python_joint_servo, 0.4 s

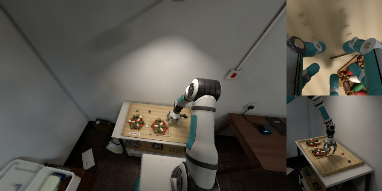R joints 6 48 105 1 27 -113, 562 -51 82, 0 0 -100, -28 96 0, 58, tips 0 -37 146, 35 -11 147, 22 30 147, -22 30 146, -35 -11 146. Torso joints 785. Base. Camera 24 195 954, 70 7 -71, 10 -99 0
arm.servo_j([0.105, 0.838, 1.841, 0.010, 0.465, -1.966])
arm.gripper.move(0.058)
arm.move_thumb(0.000, -0.037, 0.146)
arm.move_index(0.035, -0.011, 0.147)
arm.move_middle(0.022, 0.030, 0.147)
arm.move_ring(-0.022, 0.030, 0.146)
arm.move_little(-0.035, -0.011, 0.146)
torso.move(0.785)
base.move(0.000, 0.000, 0.000)

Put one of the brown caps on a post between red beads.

arm.servo_j([0.236, 0.956, 1.576, 0.003, 0.602, -2.021])
